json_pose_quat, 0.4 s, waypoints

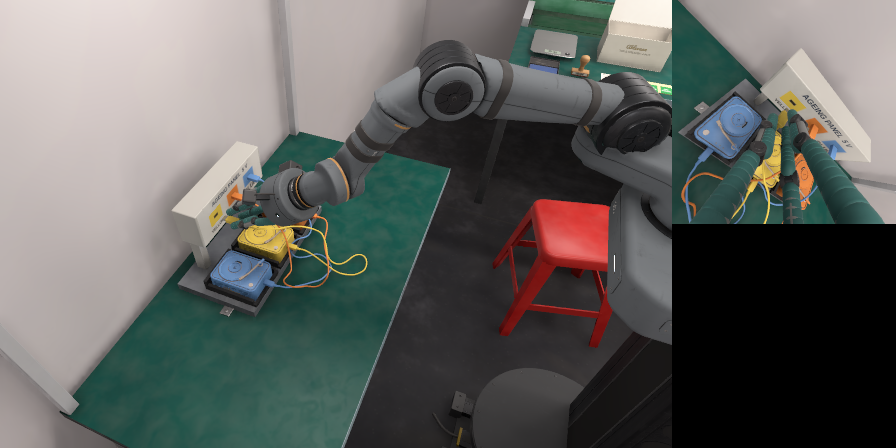R 836 119 181, 79 0 -62, 62 0 79, 19. Camera 373 676 880, 27 -64 -72, -92 -39 -1
{"arm": {"position": [0.836, 0.119, 0.181], "rotation": [0.310, 0.637, 0.634, 0.310], "gripper": 0.019}}

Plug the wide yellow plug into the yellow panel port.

{"arm": {"position": [0.842, 0.119, 0.182], "gripper": 0.000}}
